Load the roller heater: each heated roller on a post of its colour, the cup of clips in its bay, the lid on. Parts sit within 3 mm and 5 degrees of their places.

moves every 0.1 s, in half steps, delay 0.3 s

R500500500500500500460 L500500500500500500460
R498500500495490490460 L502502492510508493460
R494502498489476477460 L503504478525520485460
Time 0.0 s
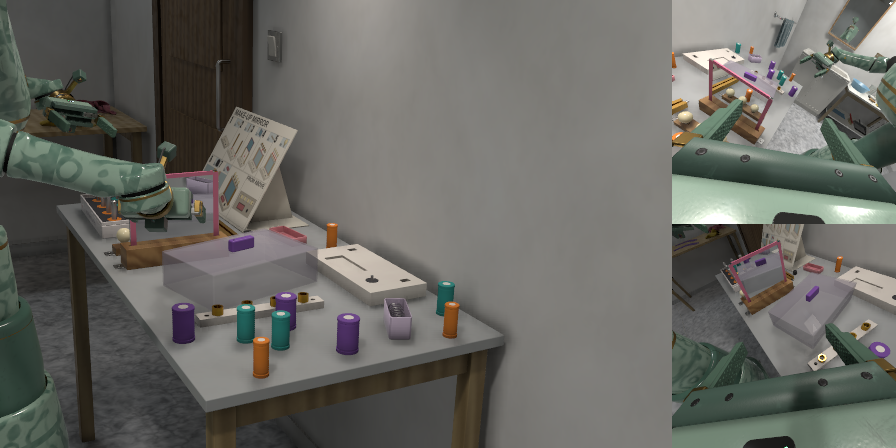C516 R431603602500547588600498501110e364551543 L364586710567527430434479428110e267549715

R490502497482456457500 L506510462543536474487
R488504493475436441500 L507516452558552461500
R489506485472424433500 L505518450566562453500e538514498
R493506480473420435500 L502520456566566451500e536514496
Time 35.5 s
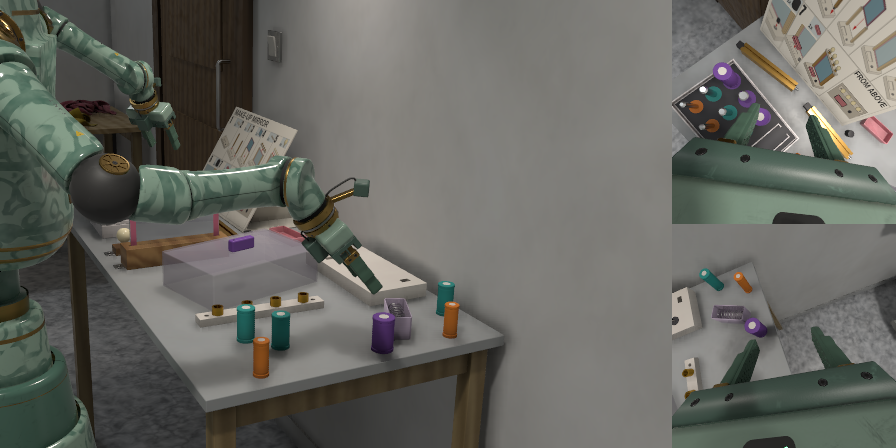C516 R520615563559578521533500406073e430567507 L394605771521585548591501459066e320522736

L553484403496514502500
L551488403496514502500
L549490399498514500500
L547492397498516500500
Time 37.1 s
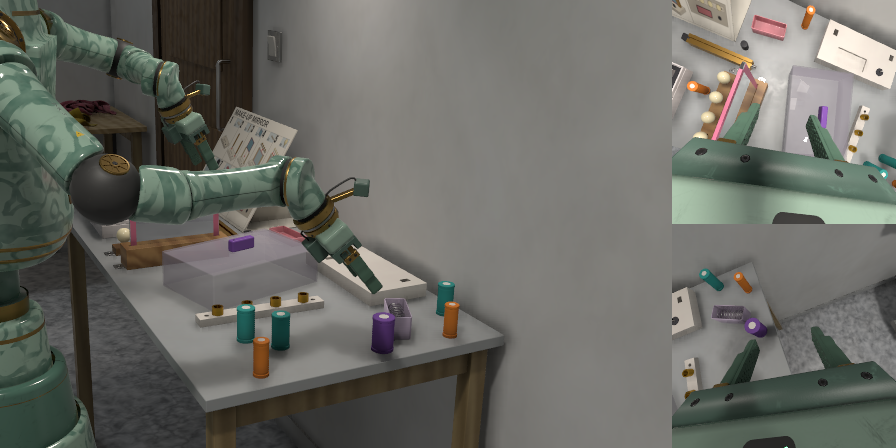C516 R520615563559578521533500406073e430567506 L435598683538588529559501419066e378547730

L536502392500530498500
L537502394500530496500
L537502394500532496500
L536502392500532496500
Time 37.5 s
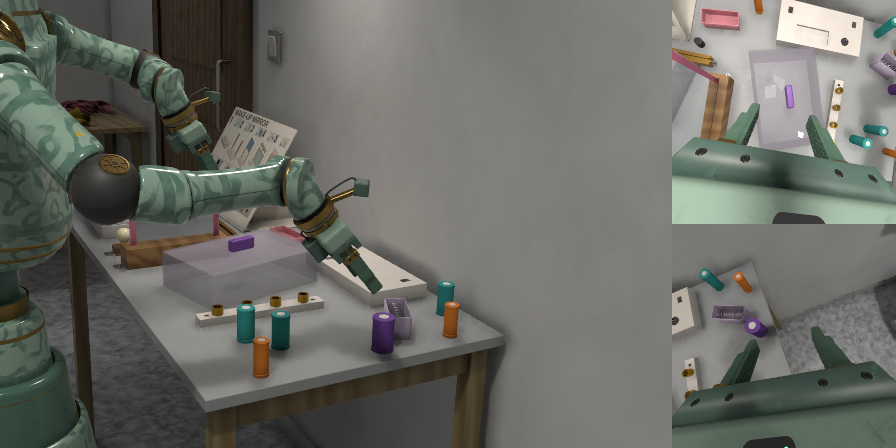C516 R520615563559578521533500406073e430567506 L443599660544587520541501409066e395552717

L534502392498532496500
L534506392498534494500
L536514392498534494500
L535522396500532494500
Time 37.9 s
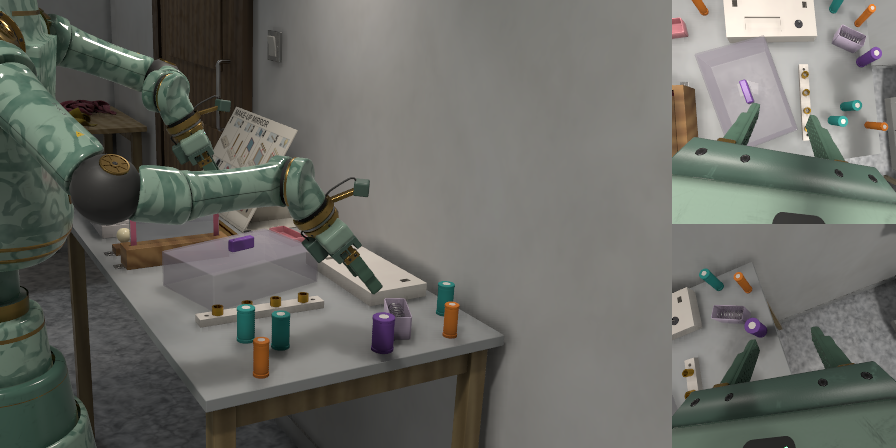C516 R520615563559578521533500406073e430567506 L452600637549586510519501402066e407555702

L533534400498532494500
L531548406498532494500
L526566421498532494500
L521580433498532494500
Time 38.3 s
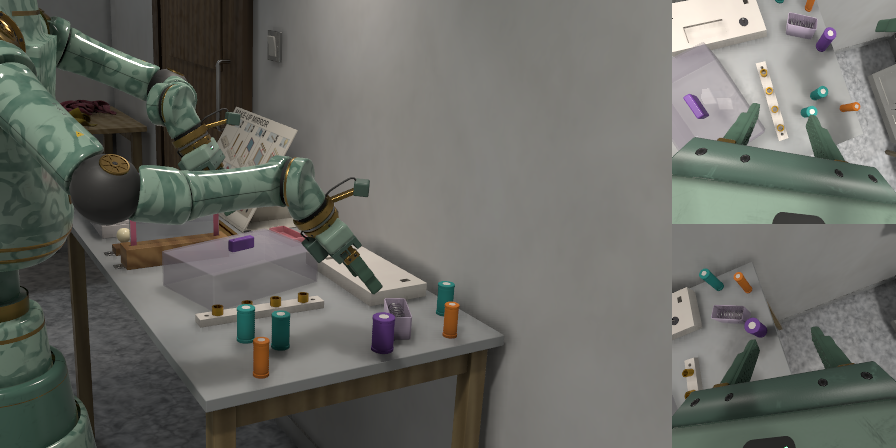C516 R520615563559578521533500406073e430567506 L459603614553585498495501400066e414559685

L513590451496530496500
L509584472496526496500
L503554490498516496500
L502520500
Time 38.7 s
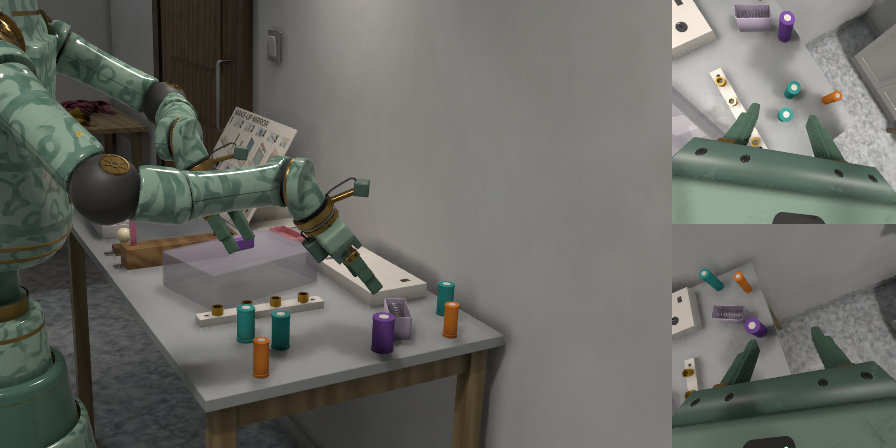C516 R520615563559578521533500406073e430567506 L465617596553583485472501404066e414564673

hold
hold
L498500502
hold
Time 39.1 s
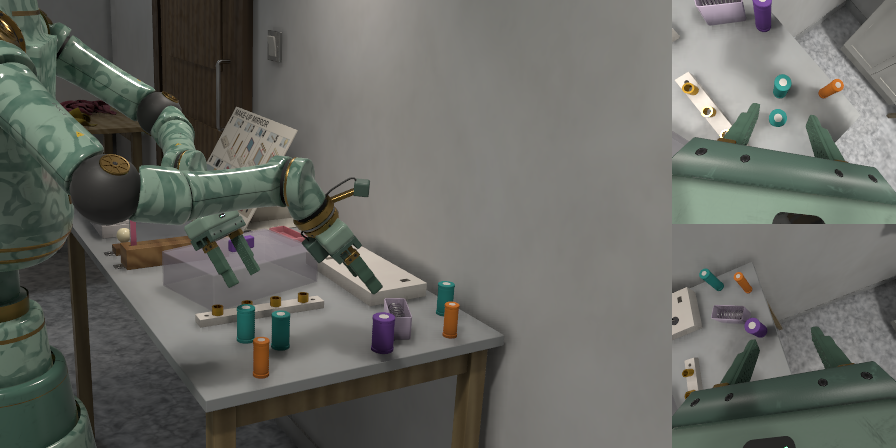C516 R520615563559578521533500406073e430567506 L466628592553582478460500408066e412568670

L498510500500502500500
L500526498500506500500
L500528496500508500500
hold
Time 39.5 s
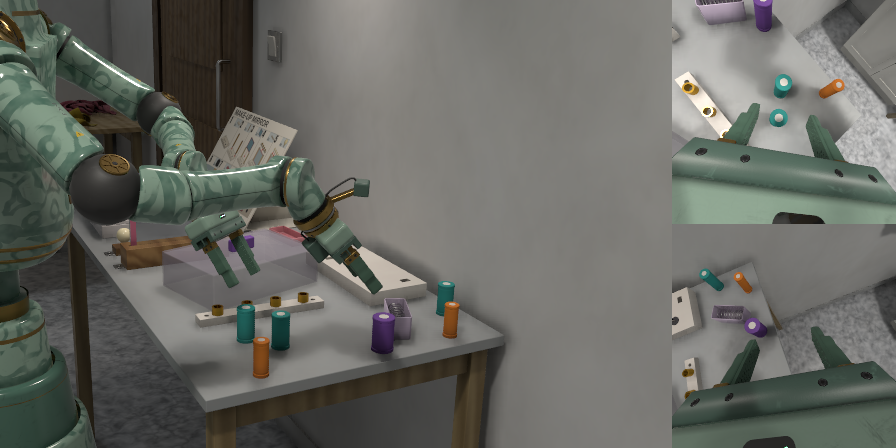C516 R520615563559578521533500406073e430567506 L466629592553582477460500408066e412568670

hold
hold
L500500502
L502504502
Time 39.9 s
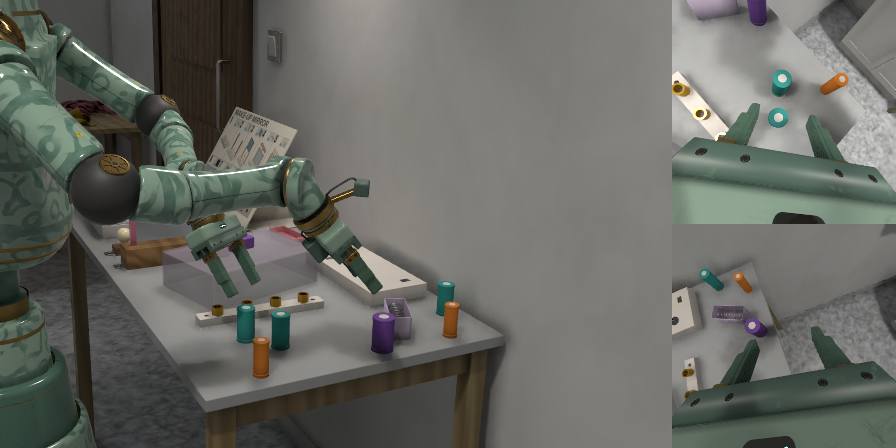C516 R520615563559578521533500406073e430567506 L466633591552582476457500410066e411570670

L508520500
L512536497
L512552499
L506558500498500498500
L502550500
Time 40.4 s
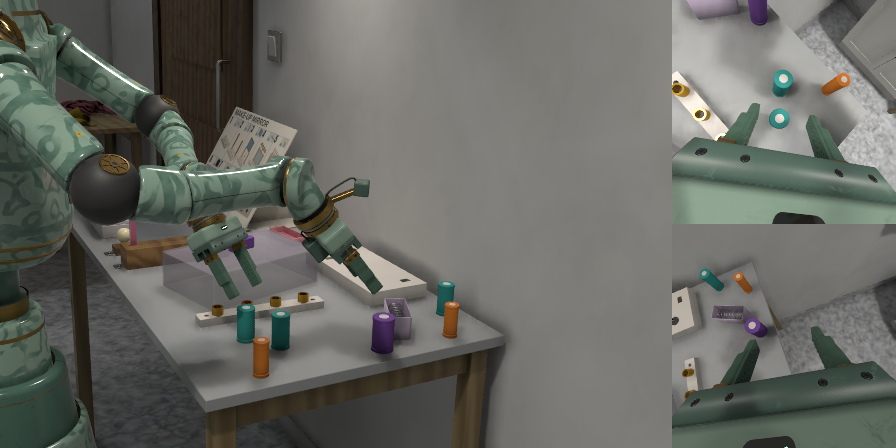C516 R520615563559578521533500406073e430567506 L467635592551582476457500410066e411570669

L500536500500500500476
L500518500
L498508500
hold
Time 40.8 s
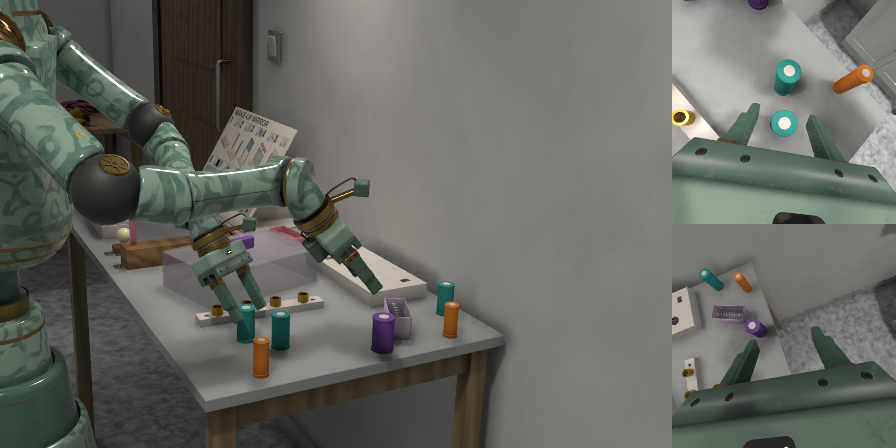C516 R520615563559578521533500406073e430567506 L469646591552582475457500410066e408574664

hold
L500500500500500500486
hold
hold
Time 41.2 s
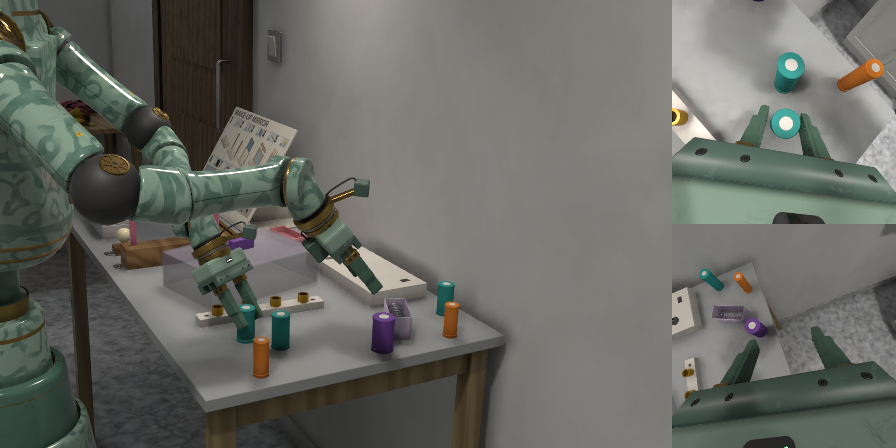C516 R520615563559578521533500406073e430567506 L469649591552582475457500410042e408575663

hold
L498494500500500500492
L498474500
L498448506500498500500
L495430528500494500500
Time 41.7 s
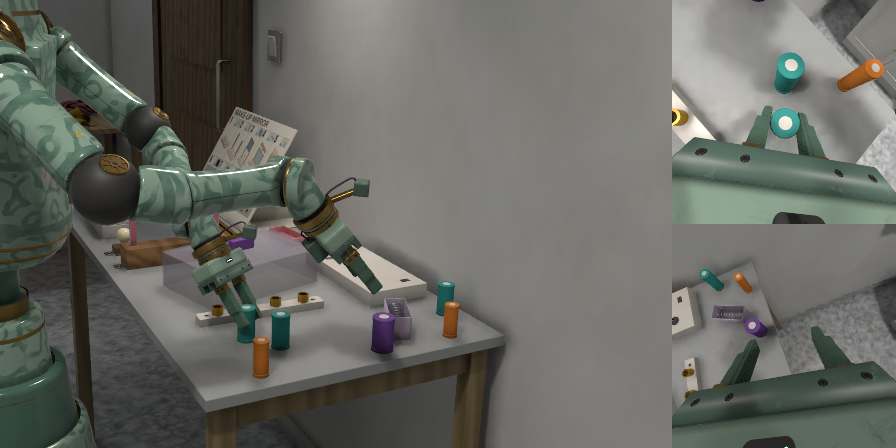C516 R520615563559578521533500406073e430567506 L469649591552582475457500410033e408575662

L495422552500490500500
L490434579500490500500
L489446595500488500500
L487458605500486500500
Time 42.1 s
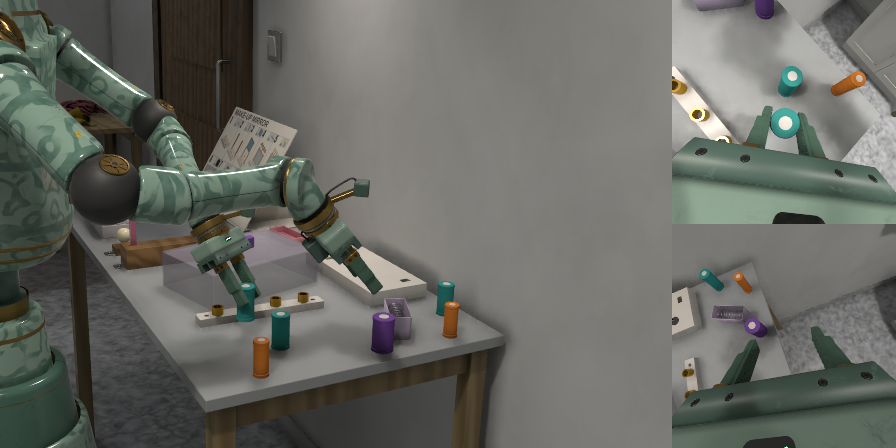C516 R520615563559578521533500406073e430567506 L468638595553582477460500409033e410572669

L488466607500486502500
L488470609500486502500
L486474611500486500500
L486476613500486500500
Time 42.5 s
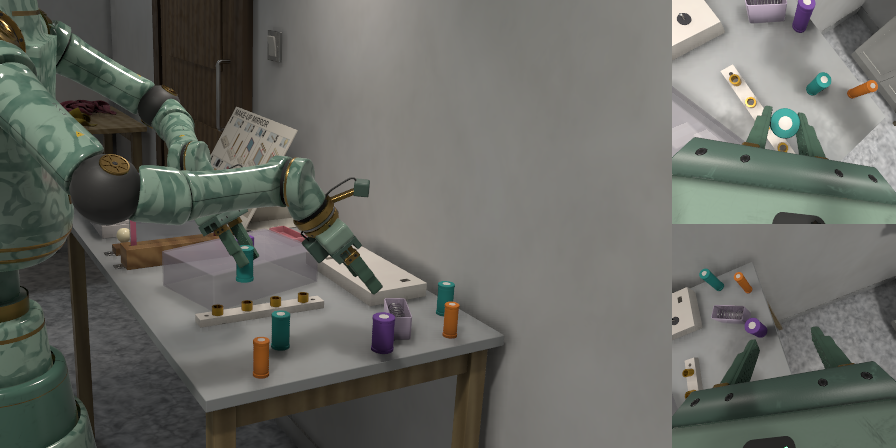C516 R520615563559578521533500406073e430567506 L466627615555582482468500405033e408567688

L488478613500484500500
L488478611500484500500
L486478611500484500500
L486478611500484500500
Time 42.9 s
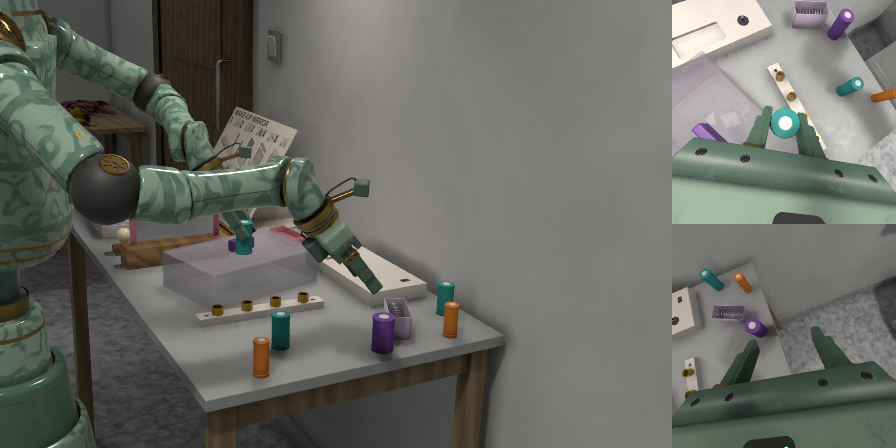C516 R520615563559578521533500406073e430567506 L463621639556582487478500403033e400562707

L486478609500482502500
L486476611500482502500
L488478611502482500500
L486478609502482500500
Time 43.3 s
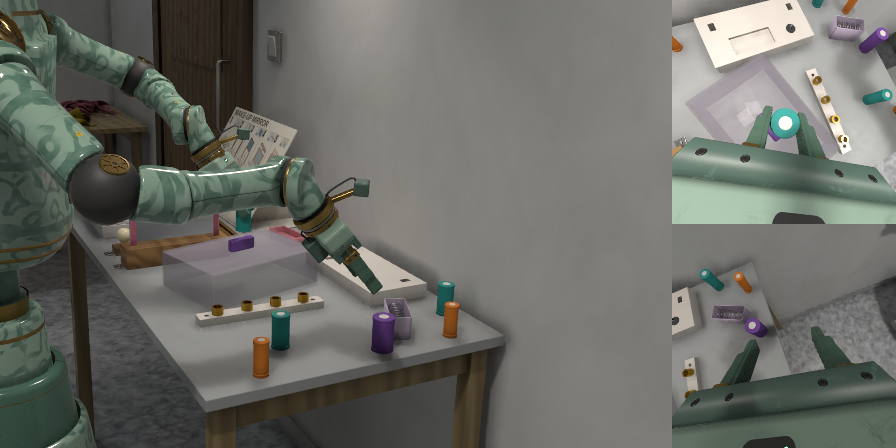C516 R520615563559578521533500406073e430567506 L460617663557582494490499401033e388556721

L486478609500480500500
L486478611500480500500
L482478609500480500500
L474480608500478500500
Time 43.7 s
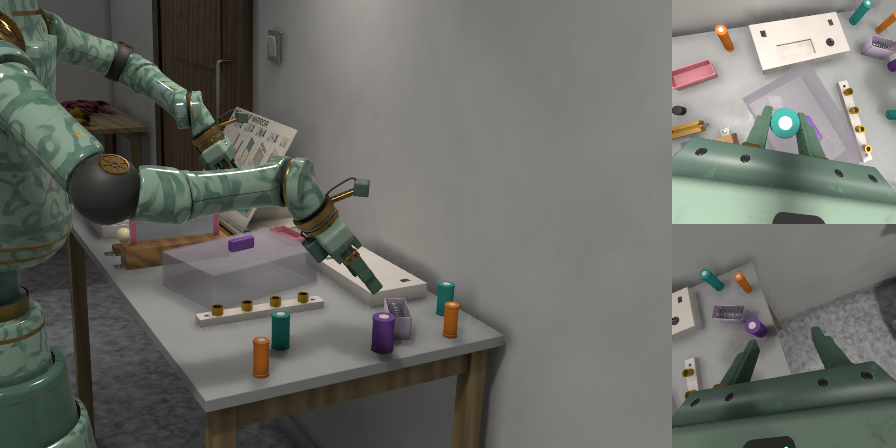C516 R520615563559578521533500406073e430567506 L457612687557582502503500400033e375548731

L468482608500478500500
L461484606502478500500
L455486602502478500500
L447488597500476500500
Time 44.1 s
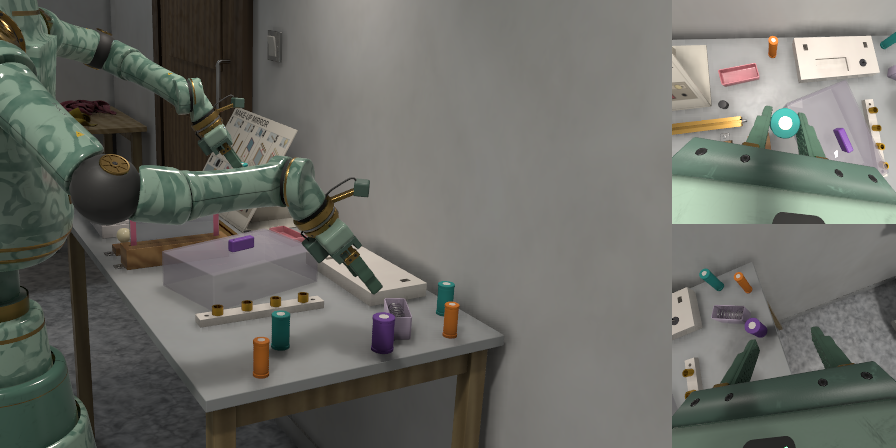C516 R520615563559578521533500406073e430567506 L452607710556582510519499402033e362542737

L437490595500476500500
L431494592500476500500
L426496586500474500500
L420498580500474502500
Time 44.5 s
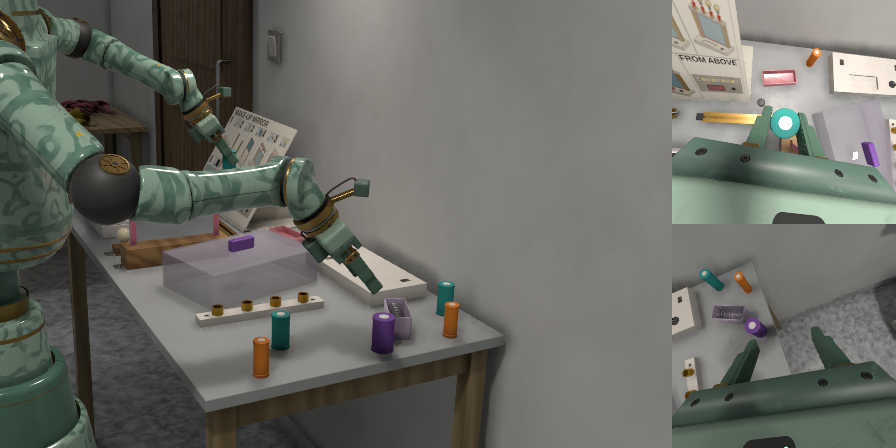C516 R520615563559578521533500406073e430567506 L441605732554582520535499406033e348536740

L416500574500476502500
L412502571500474500500
L407504569500474500500
L405504567500474500500e443476483
